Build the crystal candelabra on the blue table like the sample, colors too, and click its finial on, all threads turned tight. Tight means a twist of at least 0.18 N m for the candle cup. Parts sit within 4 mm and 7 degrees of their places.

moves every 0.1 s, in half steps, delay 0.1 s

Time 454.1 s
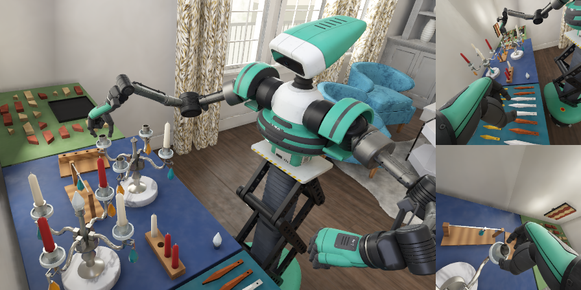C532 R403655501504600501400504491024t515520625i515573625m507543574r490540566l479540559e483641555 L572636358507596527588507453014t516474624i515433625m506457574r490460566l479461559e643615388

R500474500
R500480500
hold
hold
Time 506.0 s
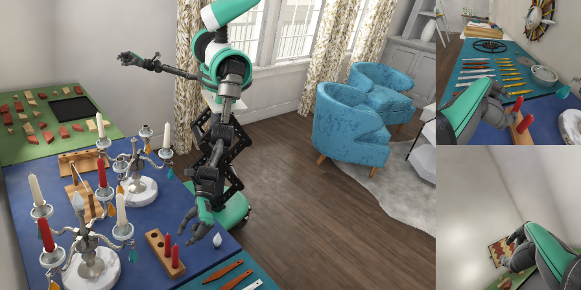C532 R377638674438512423431445547014t515526624i515568626m506543574r490540566l478539559e498670727 L492693413442570459441498581019t515477624i515429626m506457574r490459566l479460559e521667537

L505520487
L502510494
hold
hold
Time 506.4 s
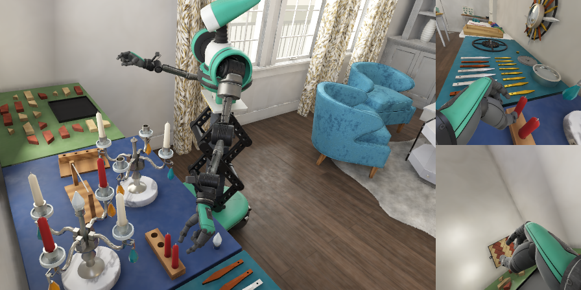C532 R377638674438512423431445547014t515526624i515568626m506543574r490540566l478539559e498670727 L493697411442570459441499581019t515477624i515429626m506457574r490459566l479460559e521665535

L491508497
L481520489499498497500
L476526485
L476526483
L480522484
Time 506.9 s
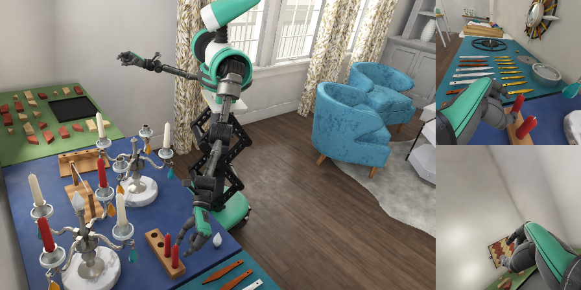C532 R377638674438512423431445547014t515526624i515568626m506543574r490540566l478539559e499670727 L490700409443571458441499580019t515477624i515429626m506457574r490459566l479460559e518663533

L485520488
L490512492
L492508497
hold
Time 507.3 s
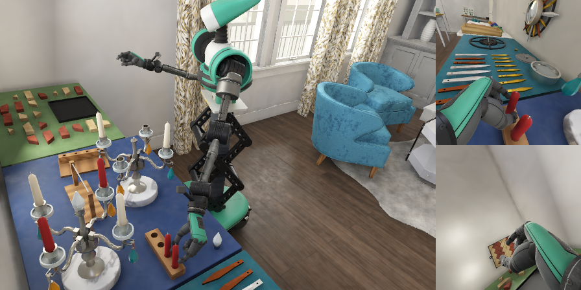C532 R377638674438512423431445547014t515526624i515568626m506543574r490540566l478539559e499670727 L486704407443571458441500580019t515477624i515429626m506457574r490459566l479460559e516659530

hold
hold
Lt500496501i500506500
hold
Lt500495500i500506500
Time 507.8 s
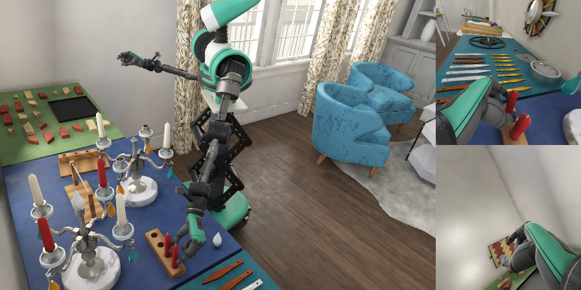C532 R377638674438512423431445547014t515526624i515568626m506543574r490540566l478539559e499670727 L486705407443571458440500580016t515475625i515432626m506457574r490459566l479460559e516659529

Lt500494500i501506500
Lt500494500i501506500
Lt500495500i501507500
Lt500497499i500504499
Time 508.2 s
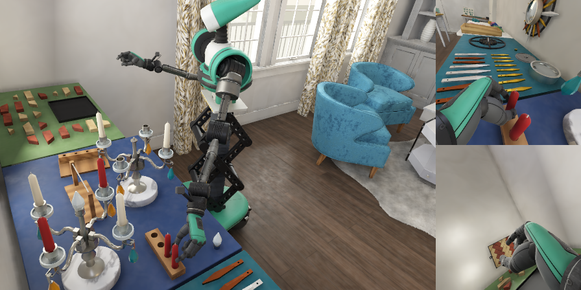C532 R377638674438512423431445547014t515526624i515568626m506543574r490540566l478539559e499670727 L486705407443571458440500580008t515470625i516438626m506457574r490459566l479460559e516659529

Lt500493497i500508497m500500499r500500499l500500499
Lt501487496i502512496m500500497r500500497l500500497
Lt501485496i502513496
L500494500m500500497r500500497l501500497
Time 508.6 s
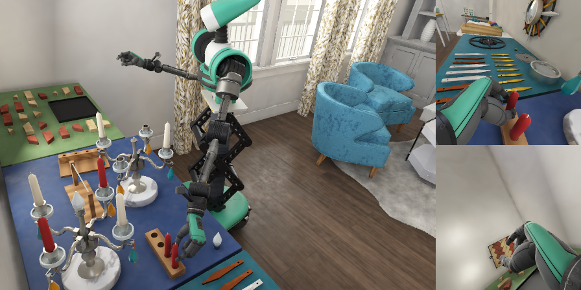C532 R377638674438512423431445547014t515526624i515568626m506543574r490540566l478539559e499670727 L486705407443571458440500580006t515469624i516440626m506457572r490459564l479460557e516659529

L500486500i502513495m500500497r500500497
L500480500m500500497r500500497l501499498
L500478500
L500478500m500500497r500500497l500500498
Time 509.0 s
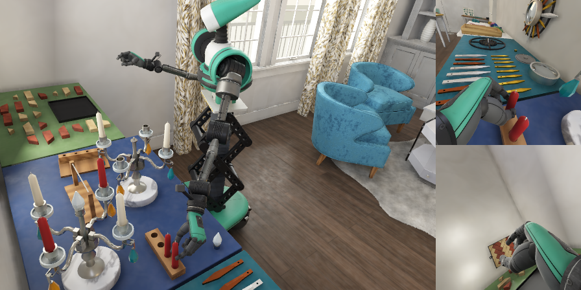C532 R377638674438512423431445547014t515526624i515568626m506543574r490540566l478539559e499670727 L486702407443571458440500580006t515469624i516439625m506457569r490460561l479460554e516659530

L500478500
L500472500m500500497r500499497l500500498
L500462500
L499446502500502500500m500500497l500499499e508500501
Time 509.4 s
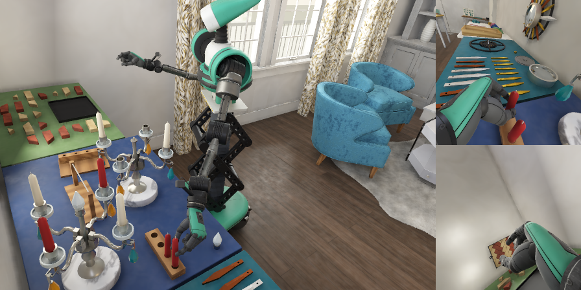C532 R377638674438512423431445547014t515526624i515568626m506543574r490540566l478539559e499670727 L486697407443571458440500580006t515469624i516439625m507456566r490459558l479460552e516660530

L497432503m500499498r499499499l500499499e509500499
L496414505497510497500
L491398507494524494500
L485384514489536490500t502487496m500499499r500499499
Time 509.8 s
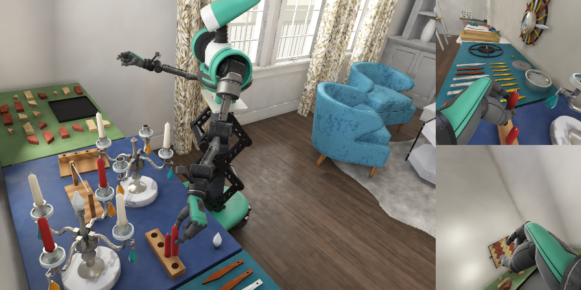C532 R377638674438512423431445547014t515526624i515568626m506543574r490540566l478539559e499670727 L485683407442571460444501583006t515469624i516439625m507456563r490458557l478459551e517660530

L480382521489542488500
L473386529492542487500
L467388535495540490500
L458396542497536490500
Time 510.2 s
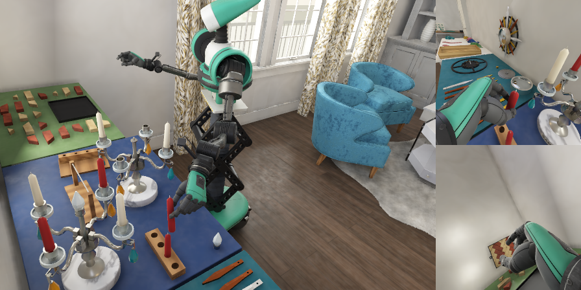C532 R377638674438512423431445547014t515526624i515568626m506543574r490540566l478539559e499670727 L481660412439574471469511594007t515469624i516440625m507455562r490457556l478459551e523657527

L450406552500534494500
L443416560503532497500
L437428569509530499500
L432440573512526502500
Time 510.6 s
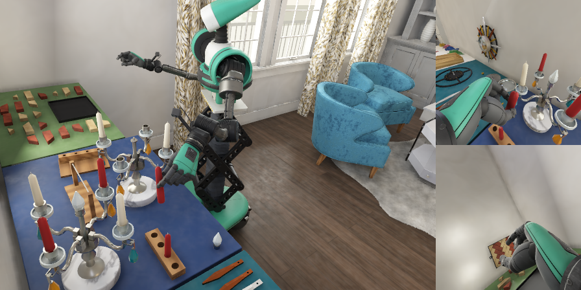C532 R377638674438512423431445547014t515526624i515568626m506543574r490540566l478539559e499670727 L470642423437576485491512599007t515469624i516440625m507455562r490457556l478459551e524653524

L426452578513524505500e486490493
L423466581514522507500
L420476582516520510500
L418484583517516512500
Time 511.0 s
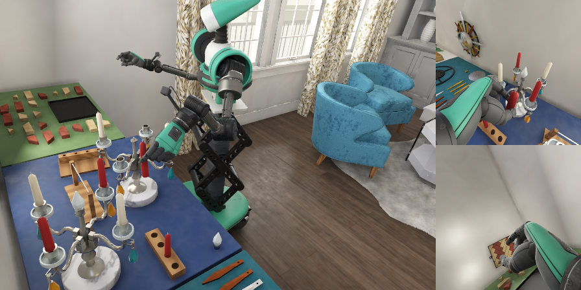C532 R377638674438512423431445547014t515526624i515568626m506543574r490540566l478539559e499670727 L456633440434575502507503600007t515469624i516440625m507455562r490457556l478459551e521651522

L418492583514514509500
L422500578511510506500
L431506569
L443512554
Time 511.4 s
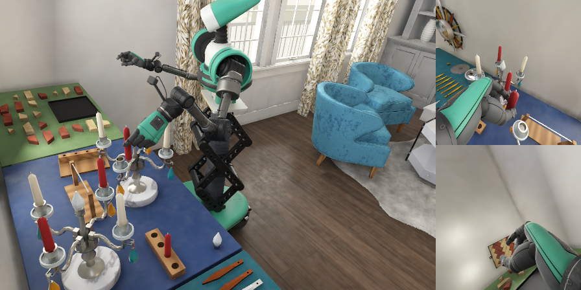C532 R377638674438512423431445547014t515526624i515568626m506543574r490540566l478539559e498670727 L439631456430571514515495599007t515469624i516440625m507455562r490457556l478459551e515653525

L458518540
L472522526499500502500
L484526516
L493520508
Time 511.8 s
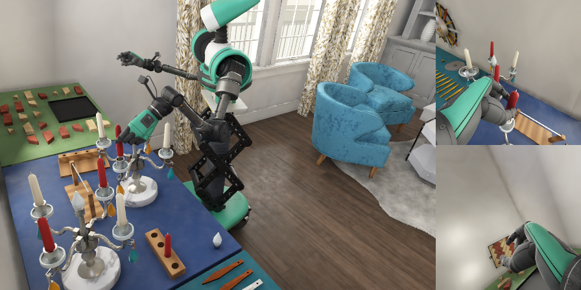C532 R377638674438512423431445547014t515526624i515568626m506543574r490540566l478539559e498670727 L431635464430570514515495599007t515469624i516440625m507455562r490457556l478459551e512657529

hold
hold
hold
L500500500503500499500
L499504497505500498500
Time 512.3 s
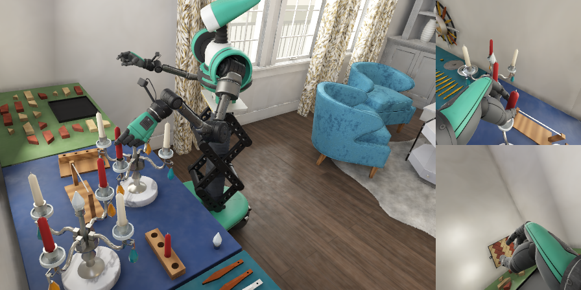C532 R377638674438512423431445547014t515526624i515568626m506543574r490540566l478539559e498670727 L431637464430570514515495599007t515469624i516440625m507455562r490457556l478459551e512659530

L499506497506500496500
L498508499
L500510500
L500512500
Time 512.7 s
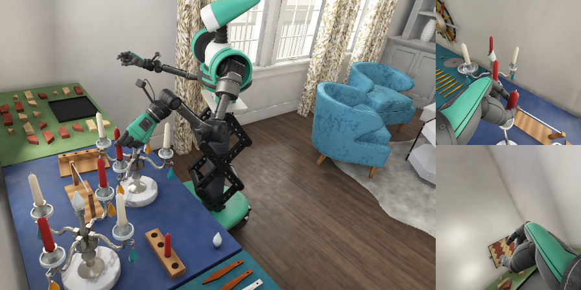C532 R377638674438512423431445547014t515526624i515568626m506543574r490540566l478539559e498670727 L430639464431571516515492599007t515469624i516440625m507455562r490457556l478459551e512658529

L500510500
L499510502
L499512502
L502512501
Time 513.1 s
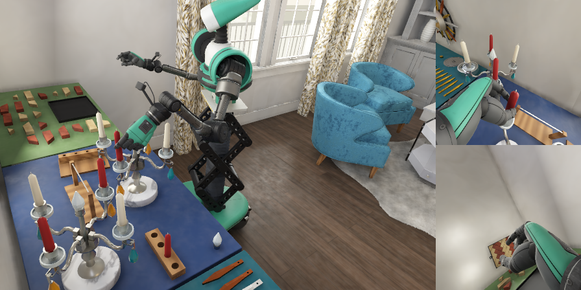C532 R377638674438512423431445547014t515526624i515568626m506543574r490540566l478539559e498670727 L430641464431571516515492599007t515469624i516440625m507455562r490457556l478459551e512659530

L502510501
L500510500
L500510500
L500510500
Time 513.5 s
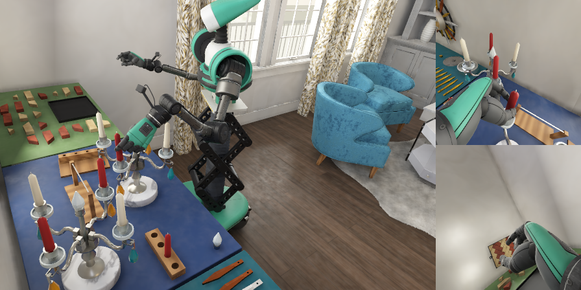C532 R377638674438512423431445547014t515526624i515568626m506543574r490540566l478539559e498670727 L430643464431571516515492599007t515469624i516440625m507455562r490457556l478459551e513660531

L500508500
hold
hold
hold
Lt501493498i501506498
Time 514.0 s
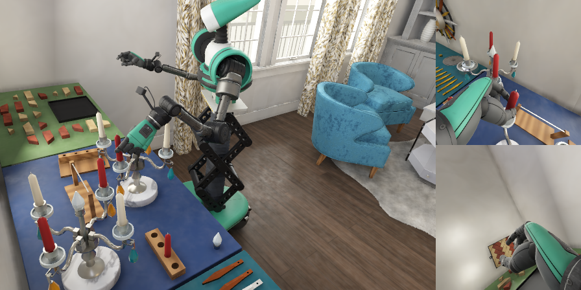C532 R377638674438512423431445547014t515526624i515568626m506543574r490540566l478539559e498670727 L430645464431571516515492599007t516469624i516439625m507455562r490457556l478459551e513661532

Lt500501500i500501500
Li500499500
Lt500501500i500499500
Lt500502500i500498500
Lt500503500i500497500
Lt500507500i500492500m500501504r500500503l500500502
Li499493500m500502507r500501504l500501503
Li499495500m500501508r500502507l501502506
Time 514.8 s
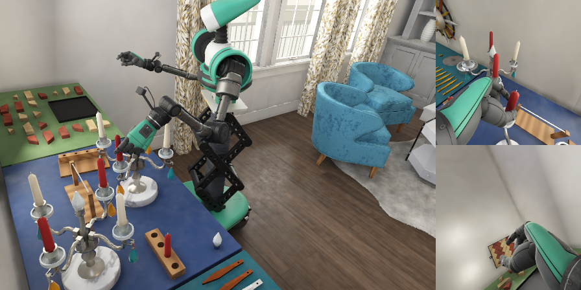C532 R377638674438512423431445547014t515526624i515568626m506543574r490540566l478539559e498670727 L430645464431571516515492599015t516474625i516434626m507455563r490458557l478459551e513661532

Lm500500506
Lm500500505r500500503l500500503
Lm500500502r500500502l500500502
L504494499m500500502r500500502l500500502
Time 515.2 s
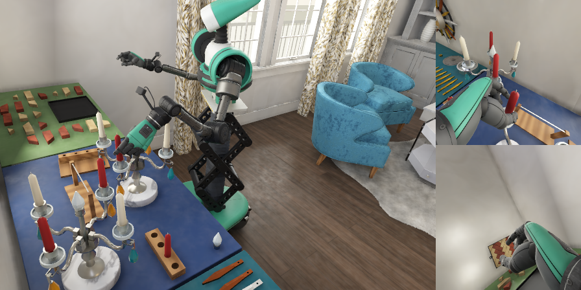C532 R377638674438512423431445547014t515526624i515568626m506543574r490540566l478539559e498670727 L430645464431571516515492599020t515478625i515429626m507456572r490459563l479461557e513661532

L511488498t500499500
L518480498r500500501
L520480497
L520478497
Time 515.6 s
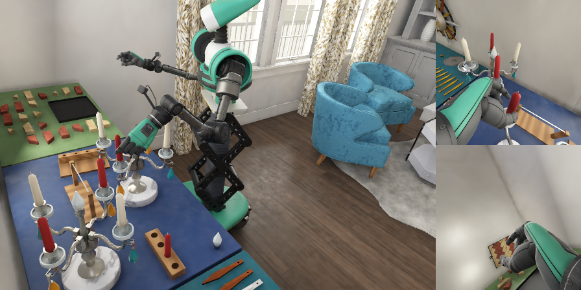C532 R377638674438512423431445547014t515526624i515568626m506543574r490540566l478539559e498670727 L432643464431571516515492599020t516478625i515429626m507457574r490459565l478461559e513660531

L518480496
L518478496
L518480496
L522490491500498500500
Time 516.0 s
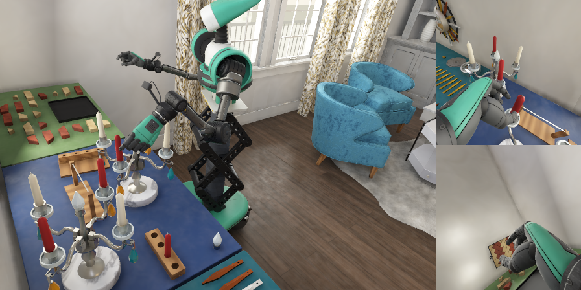C532 R377638674438512423431445547014t515526624i515568626m506543574r490540566l478539559e498670727 L436639463431571516515492599020t516477625i515429626m507457574r490459566l478461559e514659530

L523512483501494498500
L530534470501490496500
L539550461501486496500
L553562453501482496500
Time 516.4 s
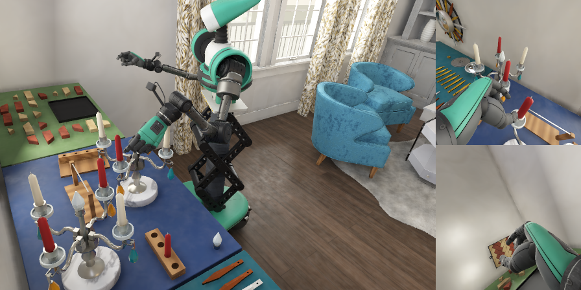C532 R377638674438512423431445547014t515526624i515568626m506543574r490540566l478539559e498670727 L441640460432572514511492599020t516477625i515429626m507457574r490459566l478461559e516659530

L563568448499478496500
L571570444499478496500
L574572446499478496500
L576570446497478497500e534514518
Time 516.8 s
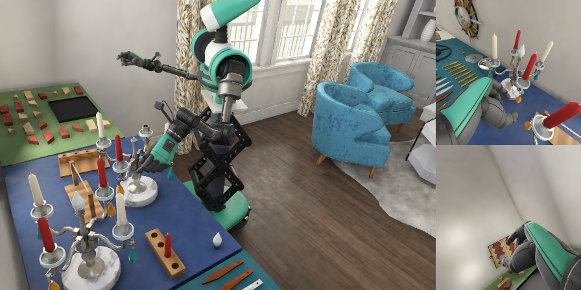C532 R377638674438512423431445547014t515526624i515568626m506543574r490540566l478539559e498670727 L453654449432573505497491600020t516477625i515429626m507457574r490459566l478461559e521663533

L576570446497478497500
L577568449496480501500
L577572451496480501500
L575572450493480502500
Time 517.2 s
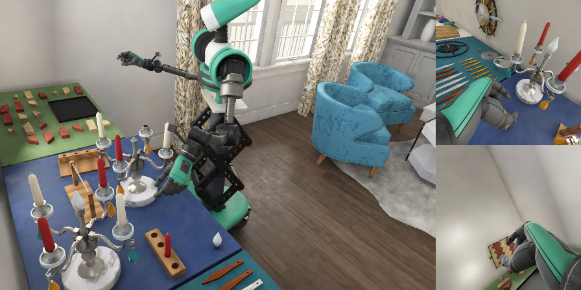C532 R377638674438512423431445547014t515526624i515568626m506543574r490540566l478539559e499670727 L468668438433574494483492598020t516477625i515429626m507457574r490459566l478461559e527666537

L569576448490480503500
L560576449490480505500
L548574453492482504500
L531564460494486504500
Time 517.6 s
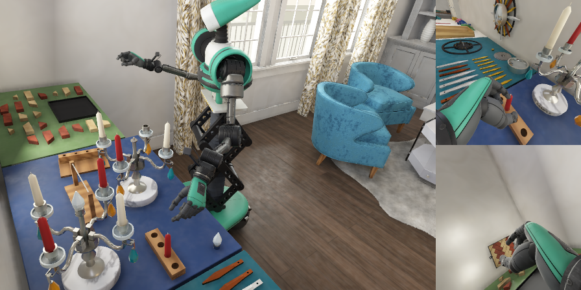C532 R377638674438512423431445547014t515526624i515568626m506543574r490540566l478539559e499670727 L482683428433572482471497596020t516477625i515429626m507457574r490459566l478461559e530668540

L518552468495490502500
L506538477497494501500
L500530483
L498518489
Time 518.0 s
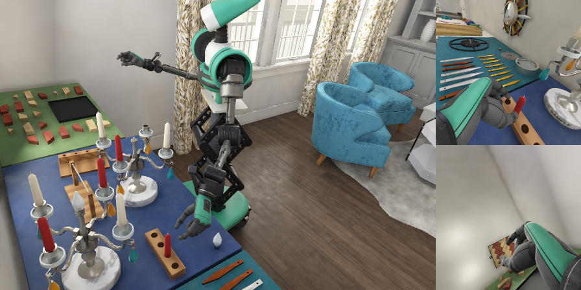C532 R377638674438512423431445547014t515526624i515568626m506543574r490540566l478539559e499670727 L487694421433570475464499593020t516477625i515429626m507457574r490459566l478461559e529668539

L498508495
hold
hold
hold
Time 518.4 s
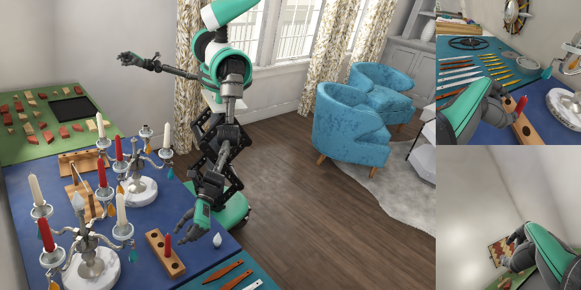C532 R377638674438512423431445547014t515526624i515568626m506543574r490540566l478539559e499670727 L487697419433570475463499593020t516477625i515429626m507457574r490459566l478461559e528667538

L489508496
L477518492
L472526488
L474528489
L477524492
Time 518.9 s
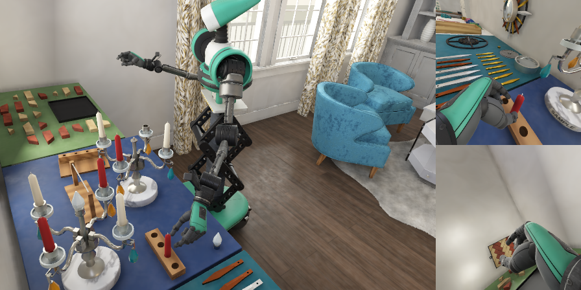C532 R377638674438512423431445547014t515526624i515568626m506543574r490540566l478539559e499670727 L483700418433570475464499593020t516477625i515429626m507457574r490459566l478461559e525665536

L481518493
L487512495
L492508497
hold
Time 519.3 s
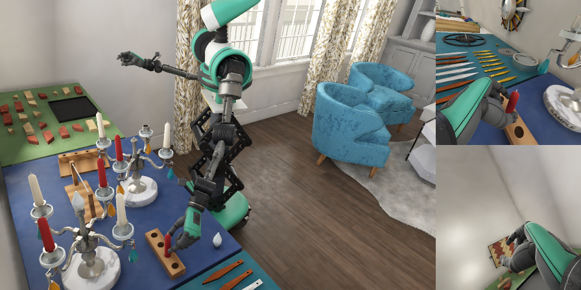C532 R377638674438512423431445547014t515526624i515568626m506543574r490540566l478539559e499670727 L479704416433570475464499593020t516477625i515429626m507457574r490459566l478461559e522664534

hold
hold
Lt500495500i500505500
hold
Lt500495500i500506500
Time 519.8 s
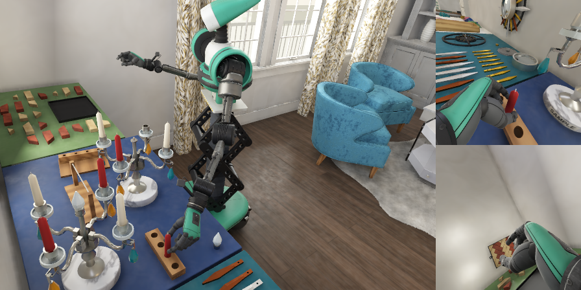C532 R377638674438512423431445547014t515526624i515568626m506543574r490540566l478539559e499670727 L479704416433570475463499593016t516475625i515431626m507457574r490459566l478461559e522663534

Lt499495500i500506500
Lt499495500i500506500
Lt499495500i500506500
Lt500499499i500503499
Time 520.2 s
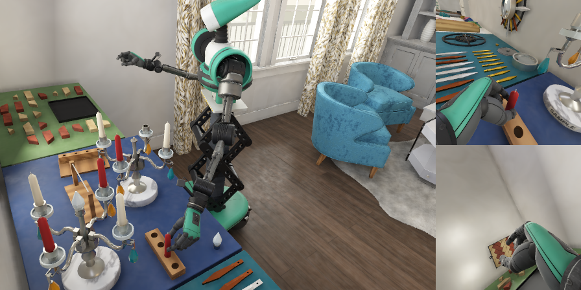C532 R377638674438512423431445547014t515526624i515568626m506543574r490540566l478539559e499670727 L479704416433570475463499593008t515470625i515437626m507456574r490459566l478461559e522663534

Lt501494498i501507498m500500499
Lt501489496i502511496m500500497r500500497l501500497
Lt501486496i502513496
L500494500m500500497r500500497
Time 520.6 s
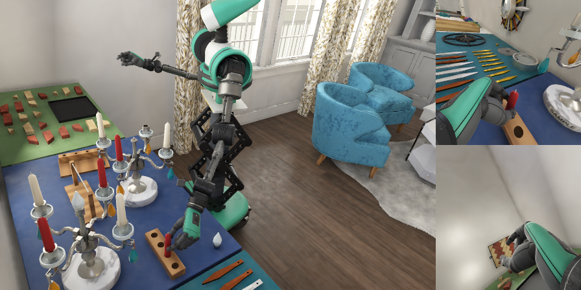C532 R377638674438512423431445547014t515526624i515568626m506543574r490540566l478539559e499670727 L479704416433570475463499593006t515469624i516439625m507456572r490459564l479461558e522663534

L500486500m500500497r500500497l501500498
L500480500m500500497l501500498
L500478500m500500497r500500497l500500498
L500476500t502487496m500500497l500500498
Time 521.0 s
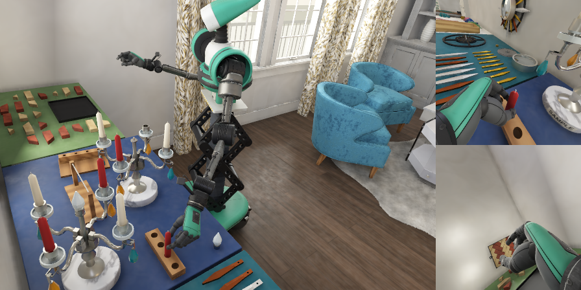C532 R377638674438512423431445547014t515526624i515568626m506543574r490540566l478539559e499670727 L479702416434570475463499593006t515469624i515439626m507456569r490459561l479461555e522664534

L500478500m500500497r500499497l500500498
L498472506499504502500
L495462520499512502500m500500497r500499498l500499498
L487444536500522500500
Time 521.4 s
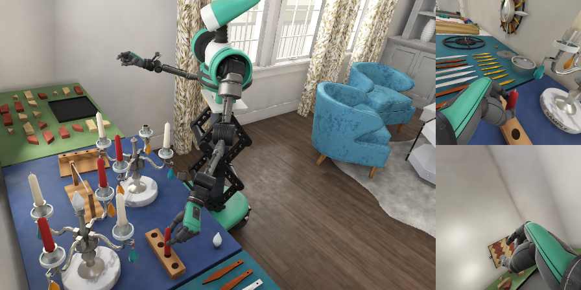C532 R377638674438512423431445547014t515526624i515568626m506543574r490540566l478539559e499670727 L478697417433570475465499594006t515468624i515439626m507456565r490459558l479460553e523664534

L481426553500530500500
L473412565497536501500m500499499r499499499l500499499
L470406572497540501500
L465404575499542502500
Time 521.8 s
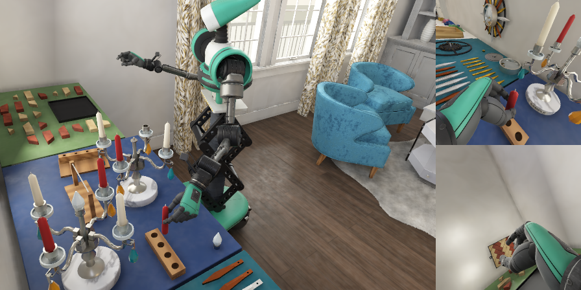C532 R377638674438512423431445547014t515526624i515568626m506543574r490540566l478539559e499670727 L474682428429569488484500599006t515468624i515439626m507455563r490458556l478459551e528666537

L465402577499544502500
L461406580497544501500
L461408582497544501500e519486483
L458412583500544500500
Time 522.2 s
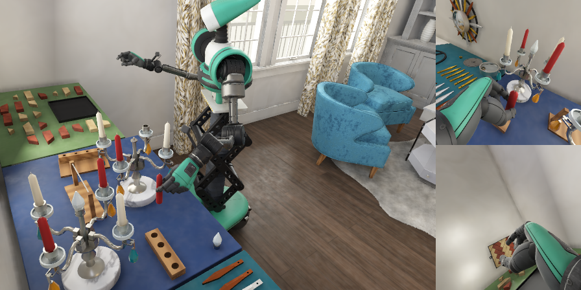C532 R377638674438512423431445547014t515526624i515568626m506543574r490540566l478539559e499670727 L467663444428569508513502599006t515468624i515439626m507455563r490458556l478459551e533666537

L457414587500544500500
L455420590498542499500
L453426596498542499500
L452434600498542499500
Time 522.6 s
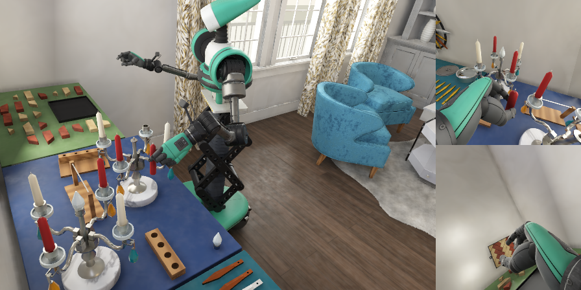C532 R377638674438512423431445547014t515526624i515568626m506543574r490540566l478539559e499670727 L459647462433570526540503592006t515468624i515439626m507455563r490458556l478459551e535663533

L453440604498544499500
L455452609498544499500
L456462614501544498500
L458472619501542498500
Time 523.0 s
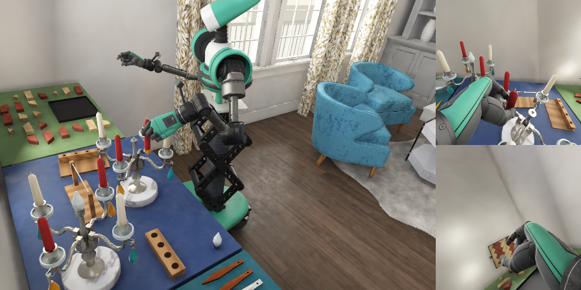C532 R377638674438512423431445547014t515526624i515568626m506543574r490540566l478539559e499670727 L450636484444571543565505576006t515468624i515439626m507455563r490458556l478459551e533660530

L462482620501542498500
L465494623501542498500
L469504623501542498500
L474510610501538498500
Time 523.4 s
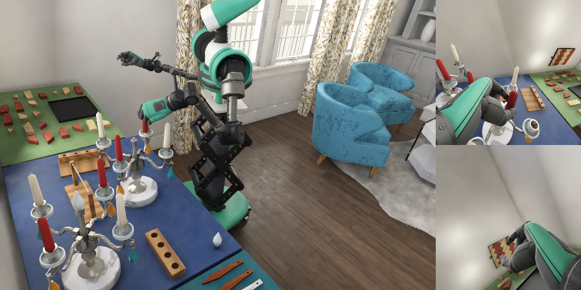C532 R377638674438512423431445547014t515526624i515568626m506543574r490540566l478539559e499670727 L443633508460572556583503555006t515468624i515439626m507455563r490458556l478459551e530660530

L481512589500532500500
L488512566500522500500
L495510545502514501500
L497508527
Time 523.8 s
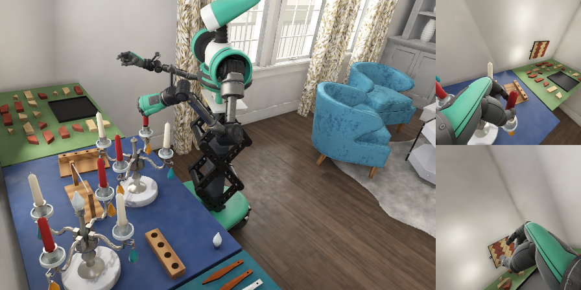C532 R377638674438512423431445547014t515526624i515568626m506543574r490540566l478539559e499670727 L440636525472573562592503538006t515468624i515439626m507455563r490458556l478459551e528662532

hold
L499500504500500500500
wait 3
L500500500497500501500
L498502499
